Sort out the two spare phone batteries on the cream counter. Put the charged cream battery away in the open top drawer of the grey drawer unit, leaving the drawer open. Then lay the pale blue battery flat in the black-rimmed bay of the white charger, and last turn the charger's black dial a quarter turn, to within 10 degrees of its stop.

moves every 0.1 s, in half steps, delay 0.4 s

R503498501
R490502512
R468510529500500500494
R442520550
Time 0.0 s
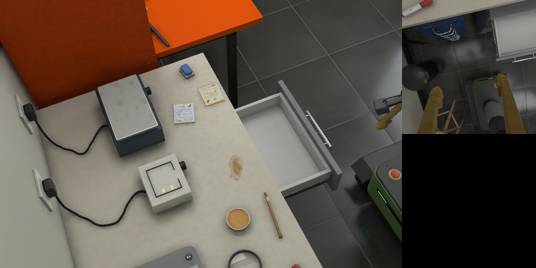C556 R590742397500600500463500593096e695609466

R424526565500502500494
R411530576
R408532580501502502495
R408532580
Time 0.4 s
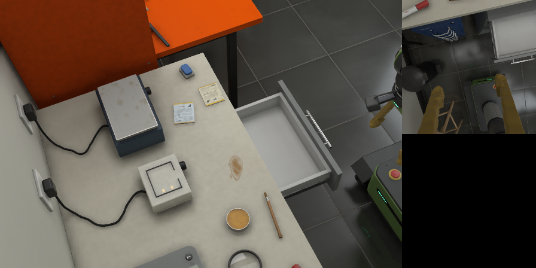C556 R586744401500600500463500593090e693609466

R408532580501500502496
R408532580
R407532582503502501495
R408532580
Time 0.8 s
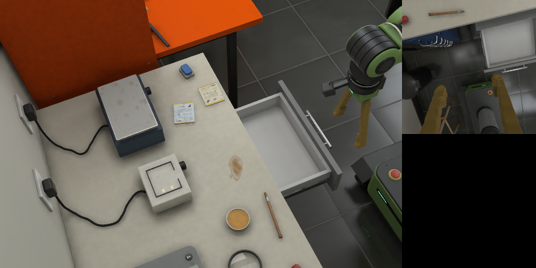C556 R567751417500600499465501594081e681612465

R410532579503502501496
R408532580
R408530580501500504495
R408532580501500504500
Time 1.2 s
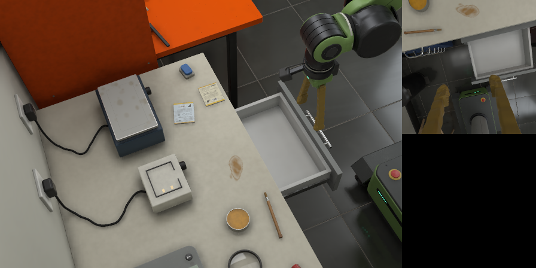C556 R547758434501600499465501594073e665617466

R408532580501502502496
R407532578
R408532580501500502495
R410532579
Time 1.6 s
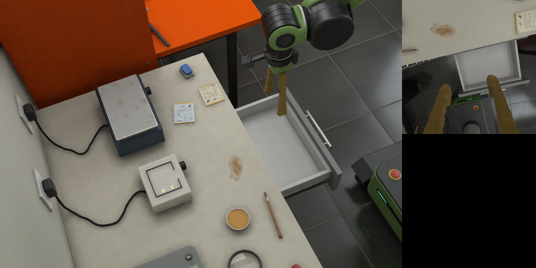C556 R530765449501600499466501594066e649625469

R408532580503502501496
R411530576
R412530574
R424526565
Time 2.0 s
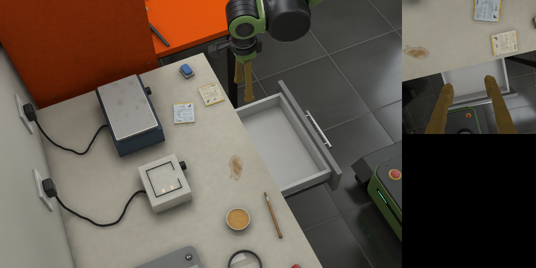C556 R508773469501600499466501594057e633636475

R444520549
R468508527
R487502511501502504497
R501496502501502502497
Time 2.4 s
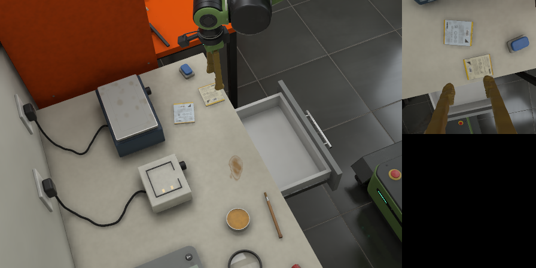C556 R491779483501600500467501594053e618651482

R504496500501500502500
R500498500
hold
hold
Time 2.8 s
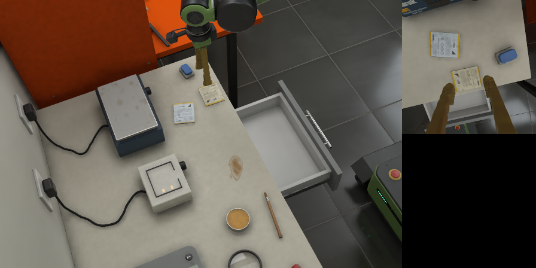C556 R483783490501600500468500595053e613659485

hold
hold
R503496501
R503494501
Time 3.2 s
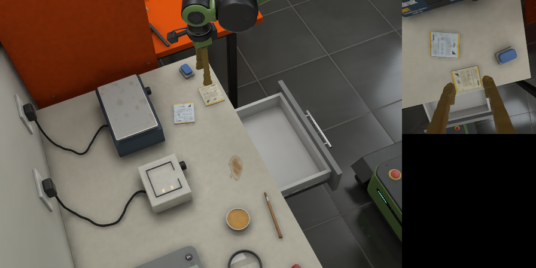C556 R483783490500600500468500595050e613658485

hold
hold
R503502501
R506520500
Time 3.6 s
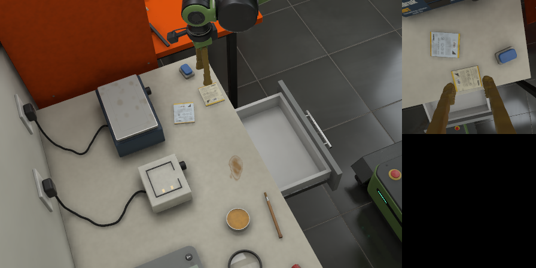C556 R483782490500600500468500595050e613658485

R510544498
R511566496
R513576495
R509568496
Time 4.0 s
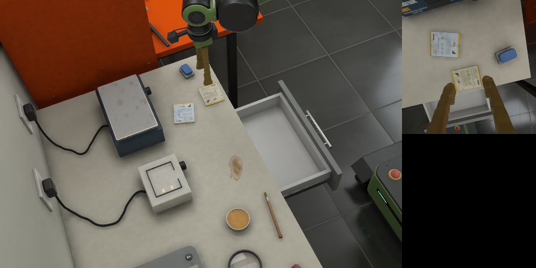C556 R483783490500600500468500595050e613658485

R506546498
R504530500
R503518501
R503508501
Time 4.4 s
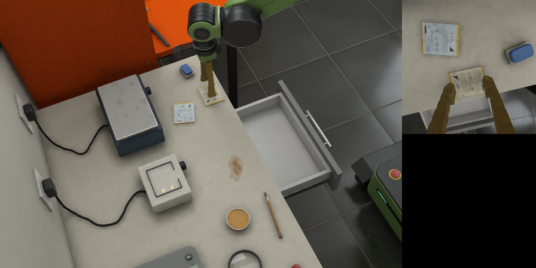C556 R485798489500600500468500595050e610662485

hold
hold
R513504506499498498500
R525504510499496498500
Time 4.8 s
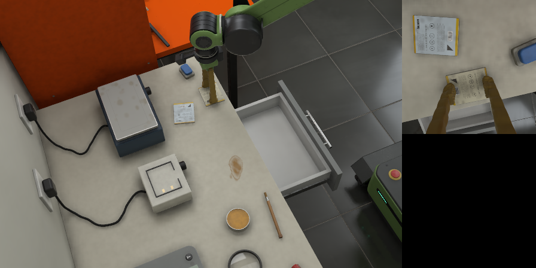C556 R486803489500600500468500595050e608666485

R538504516500494500500
R541504517500494500500
R531504514
R518502508499498498500
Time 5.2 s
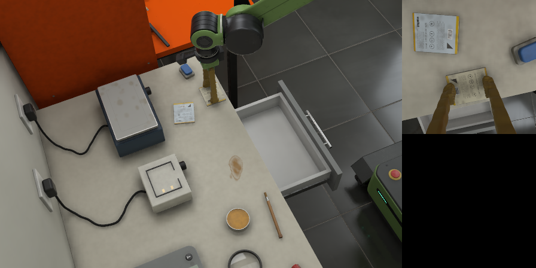C556 R487803490500600500467500594050e608665485

R508492505
R506484504500500500523
R515484505498500505500
R524492508495502510540
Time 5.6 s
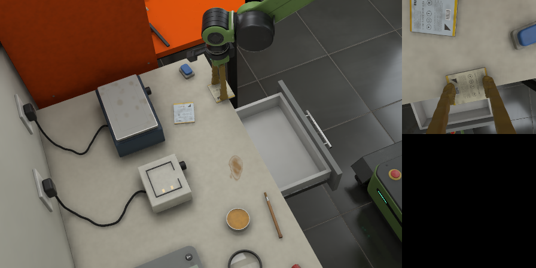C556 R494803492500600500464500593050e611661486

R530498512494502513540
R527498509494502513500
R517498506
R508498503499500503500
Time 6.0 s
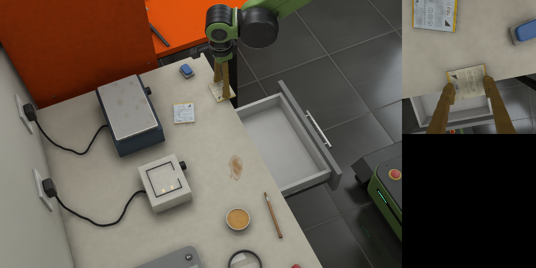C556 R495801492499600500463500593052e614658486

hold
hold
R501508502
R501520502500498500500
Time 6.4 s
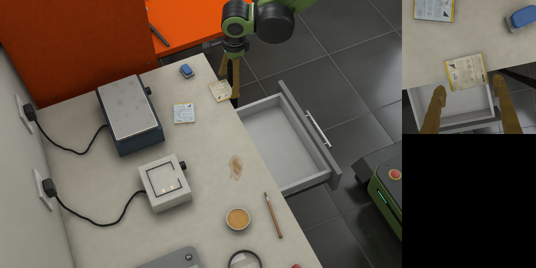C556 R501801494490599496464500593089e618652488

R501520502
R503510501
R503504501
hold
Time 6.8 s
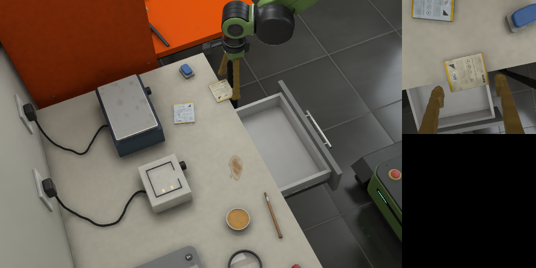C556 R501803494490599496464500593092e618652488

R500498500
R500496500500500500460
R502498499500500500460
R503498501500500500460
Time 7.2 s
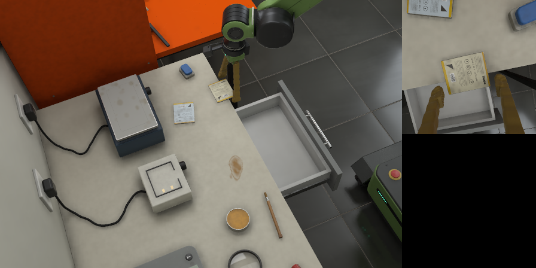C556 R501805495490599496464500593092e616654489

R503498501500500500460
R501496502500500500460
R500498500500500500490
R501498502500500500490
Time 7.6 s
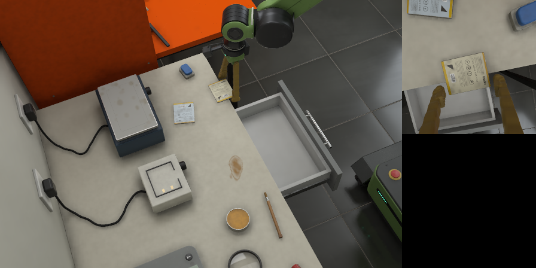C556 R501805494490599496464500593083e616654489

R503498501500500500490
hold
hold
hold
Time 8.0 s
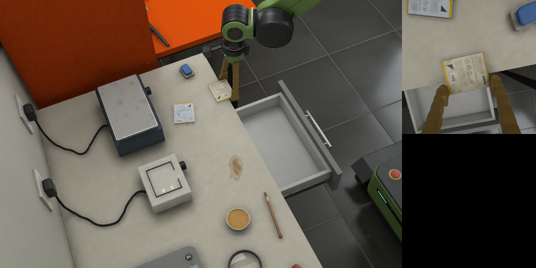C556 R500805494490599496464500593075e616654489

hold
hold
R510486505
R526478507
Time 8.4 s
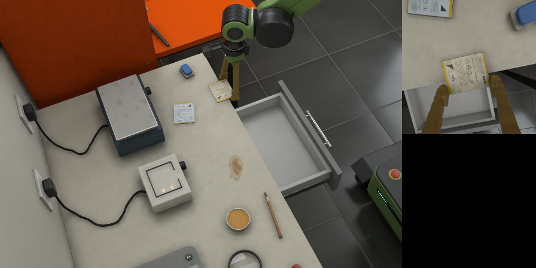C556 R501805494490599496464500593075e616654489

R557482504501500497500
R581496499503500492500
R597506496504502488500
R599518497505502485500
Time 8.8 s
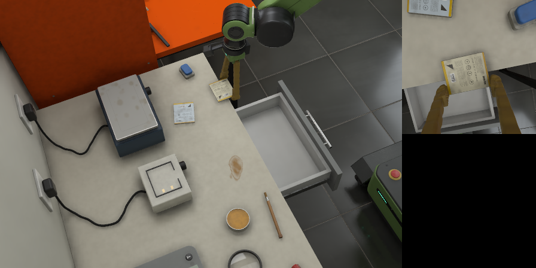C556 R502804495491599496464500593075e617654489

R576548497
R544576498502500493500
R520578501
R507560502
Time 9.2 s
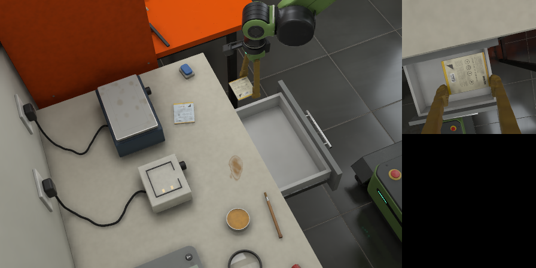C556 R519804494495600499464500593075e623646488

R503532501
hold
hold
hold
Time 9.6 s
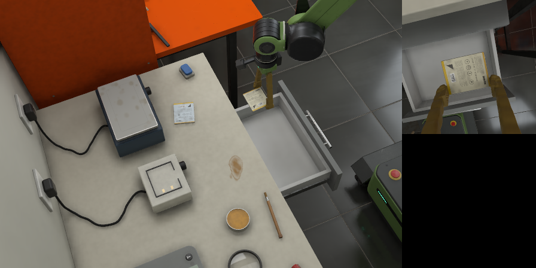C556 R528819494500600500464500593075e619651488

R500528500
R501560502
R501588502
R503598501
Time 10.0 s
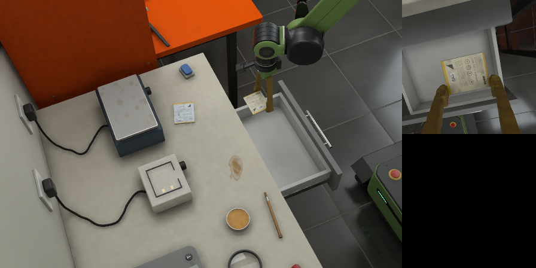C556 R528822494500600500464500593075e616654488

R500604500
R500608500
R502608499
R503602501
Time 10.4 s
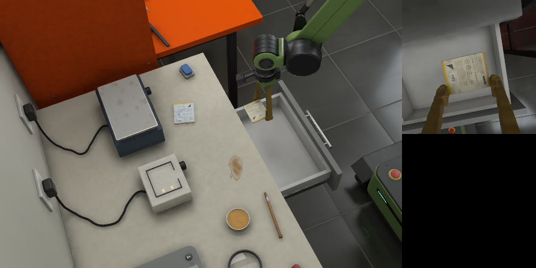C556 R528833494500600500464500593075e610662488

R501582502
R501560502
R502538499
R502522499
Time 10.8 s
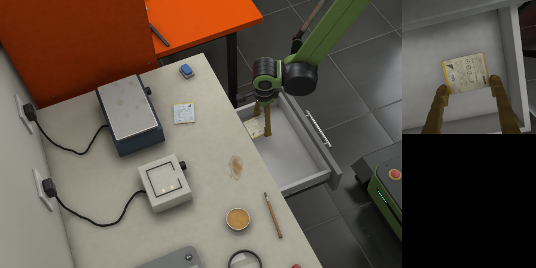C556 R528859494500600500464500593075e600681489

R500510500
hold
hold
R501504502499500498513
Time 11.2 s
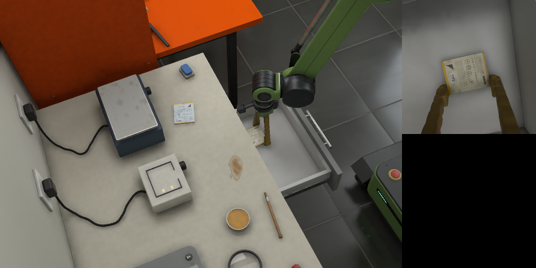C556 R528872494500600500464500593075e596694490

hold
hold
hold
hold
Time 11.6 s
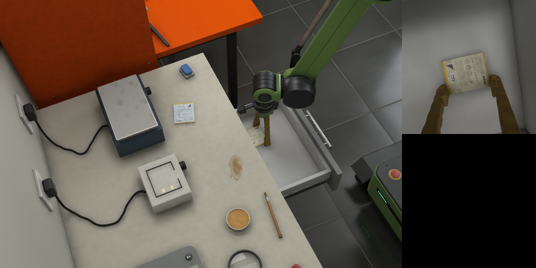C556 R528872494499600500464500593075e595694489

hold
R500484500
R500454500
R500414500500500500494
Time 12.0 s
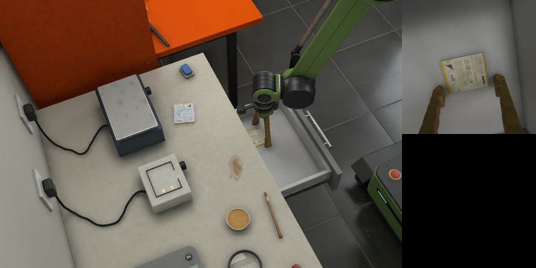C556 R528872494500600500464499593088e595695489

R501384502500502500500
R502368499500504500487
R502366499498506501500
R500364500500506500485
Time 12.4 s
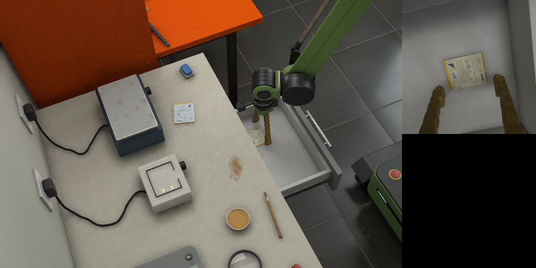C556 R528866494500600500464500593088e596691489

R501366502500504500500
R501362502501504502492
R501360502501504502500
R490366497500506500491
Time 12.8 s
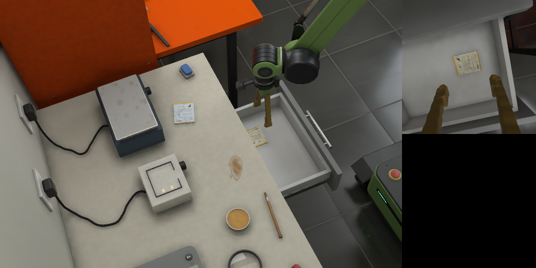C556 R528842494500600500467500594075e606669489

R476372492500508500500
R449386483500512500495
R419406473501514502500
R392438464499516503500
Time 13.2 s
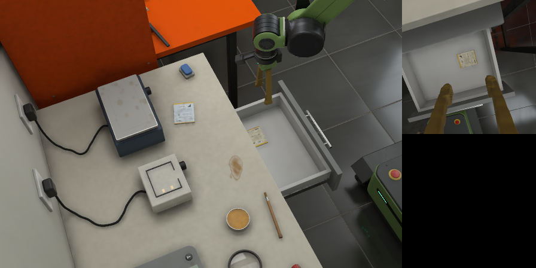C556 R527810494500600500470500596059e621649487

R379464458499516503500
R375480457501516502500
R377488457501516502500
R392490462499514503500
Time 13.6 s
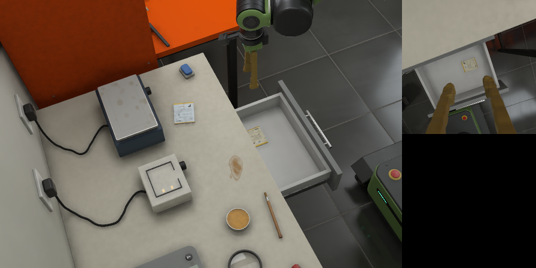C556 R514788490501600500479500598051e629641485

R417494472499512503500
R445492480
hold
R497498499
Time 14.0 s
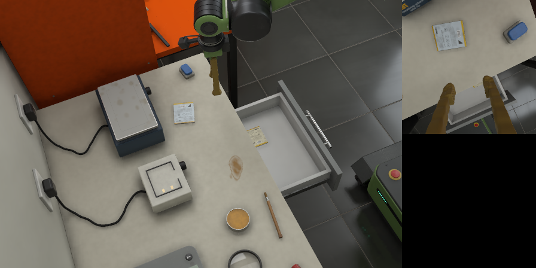C556 R488784481501600501491500600051e617653481

hold
hold
hold
R483518496
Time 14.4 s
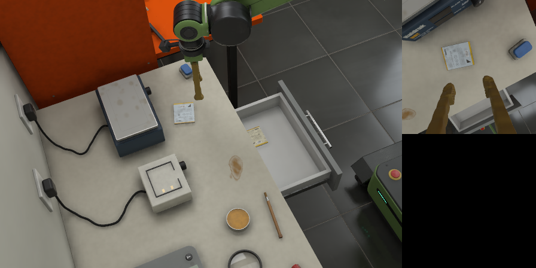C556 R479783478501600500495500600051e610662479

R465540487
R450560480
R447564479
R456562485
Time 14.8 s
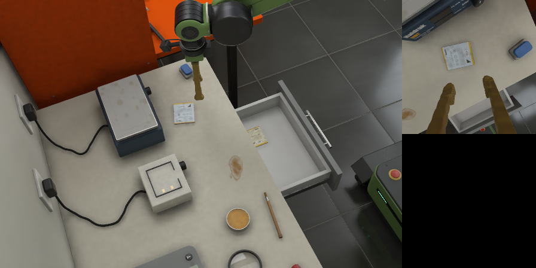C556 R478783478500600500495500600052e611662479

R470552488
R487532494
R495522498
R500510500
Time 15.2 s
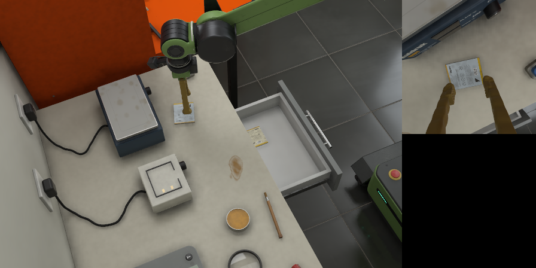C556 R467796474501600500495500600051e602676478

hold
hold
R515502507500496500500
R533502513500490500500
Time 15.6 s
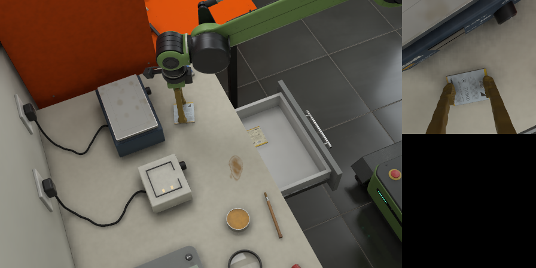C556 R465803473500600500495500600052e598685477

R550502520500486500500
R560502524499482498500
R566502527499480498500
R566502528500480500500
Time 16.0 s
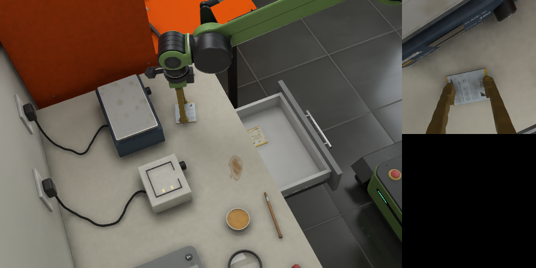C556 R467803474500600501493499600052e599684477

R568502528500480500500
R566502527499480498500
R563502525501480497500
R556502524501482497500
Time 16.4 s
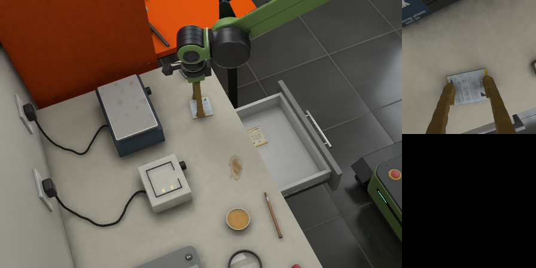C556 R479803478500600500480500598052e604672479

R541502517499488498500
R523500510499494498500
R511490507
R506482504500498500522
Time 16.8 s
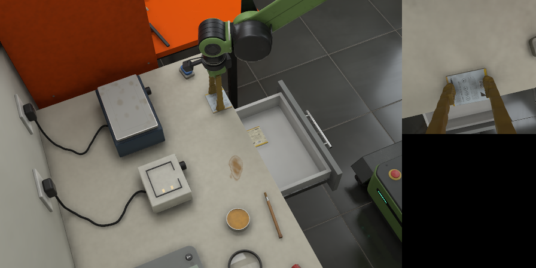C556 R492803483499600501466499594052e610662481

R510484505497500508500
R517492506493502515528
R521498509491504522500
R522500507490504523534
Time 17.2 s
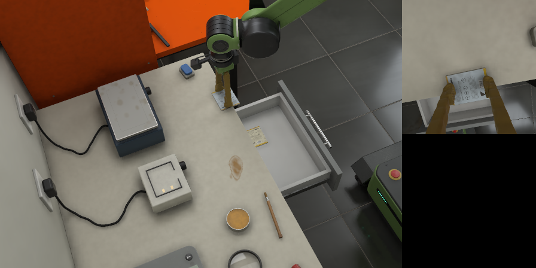C556 R496803484500600500462500592051e613658482

R520498507491502521500
R518498508492502518500
R512498504494502513500
hold
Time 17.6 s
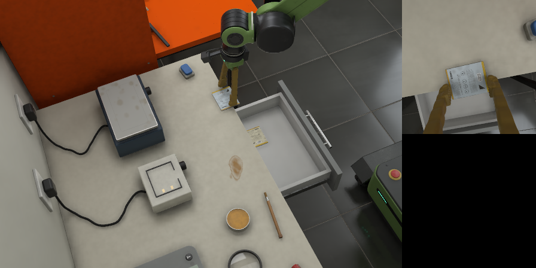C556 R500801486487599496463499593070e618652484

R501498502500500500500
hold
hold
R502508499500498500500
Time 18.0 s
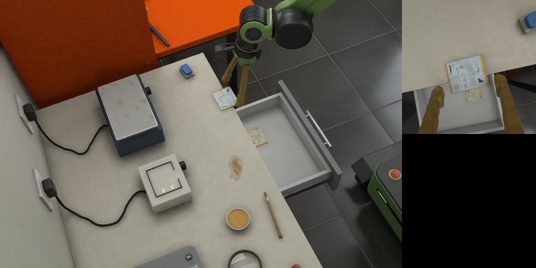C556 R503801487476597491465500594091e622647486

R504516500500496500500
R503516501
R503510501
R503506501
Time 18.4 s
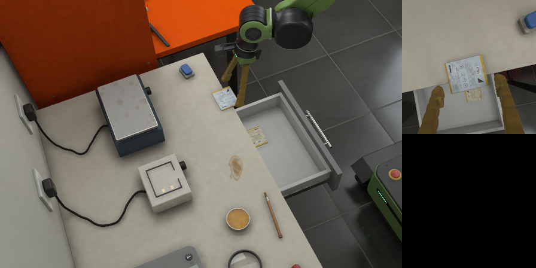C556 R503801487476597491464500593091e622647486

R501504502
R500502500
hold
R503498501500500500460
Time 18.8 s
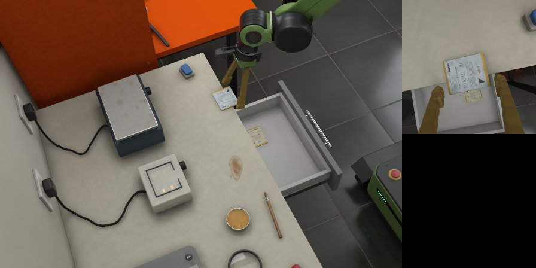C556 R503805487477597491463500593091e621649487

R503498501500500500460
R501498502500500500460
hold
R503496501500500500460
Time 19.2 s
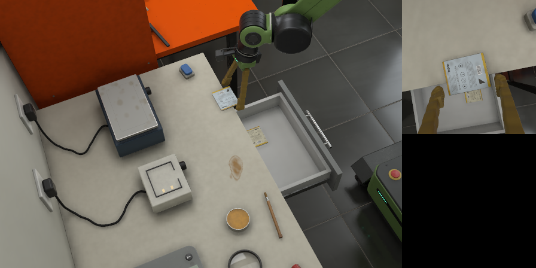C556 R503806487477597491463500593091e620649487

R502496499500500500460
R502498499500500500490
R501498502498500501490
R501498502498500501490
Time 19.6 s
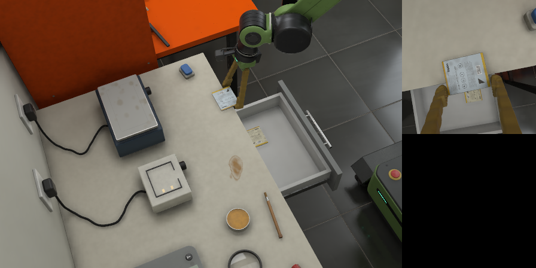C556 R503806487477597491463500593076e620650487

hold
hold
hold
hold
